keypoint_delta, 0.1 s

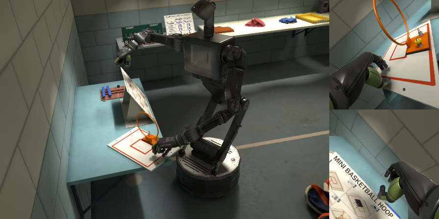R -319 681 1714, -23 97 -9, -83 -24 -50, 17, tips 17 25 106, 17 69 108, 6 43 74, -10 40 66, -21 39 59. L -83 984 1201, -41 91 3, 91 41 -9, 30, tips 15 -25 125, 24 -69 125, 6 -70 125, -10 -40 66, -22 -39 59. Base. Camera 1724, -3 51 86, 100 6 0

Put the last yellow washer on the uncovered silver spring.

R484500548488498502496499507t500500500i500500500m500500500l500500500 L502509501514506499489495502t498513501i500500500m500500500r500500500l500500500 B500500500
